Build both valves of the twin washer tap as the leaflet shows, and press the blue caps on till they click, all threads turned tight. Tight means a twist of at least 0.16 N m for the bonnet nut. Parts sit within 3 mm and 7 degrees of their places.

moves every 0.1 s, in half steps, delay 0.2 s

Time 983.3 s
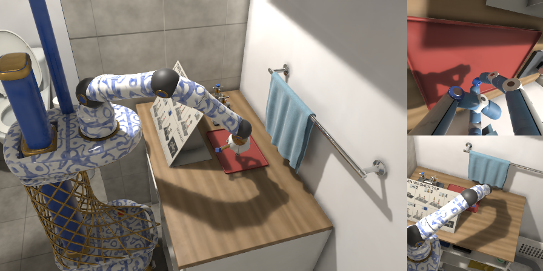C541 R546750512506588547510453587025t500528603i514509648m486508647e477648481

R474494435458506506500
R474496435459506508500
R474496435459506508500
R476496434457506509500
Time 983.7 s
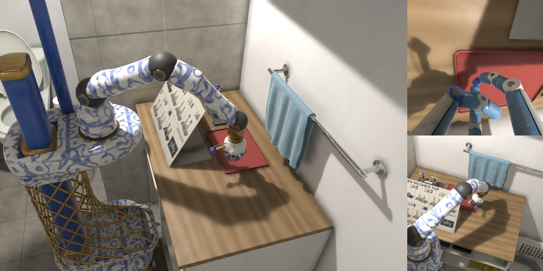C541 R540749497504598519516480597025t500528603i514509648m486508647e475639489

R477498436457506511500
R477498436457506511500
R477498436457506511500
R477498436457506511500
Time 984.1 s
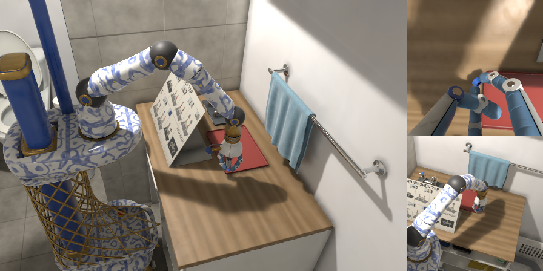C541 R535749482498599490521510597025t500528603i514509648m486508647e475635500

R477500436457506511500
R475500437457506511500
R477500436458506513500
R477502436458506513500
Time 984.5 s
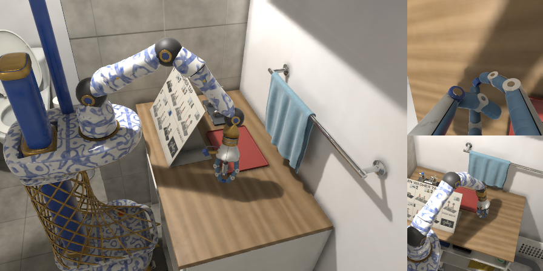C541 R529748468490592462524539589025t500528603i514509648m486508647e477638510

R477502436458506513500
R479500435458504513500
R479504437460504514500
R480514441468504512500
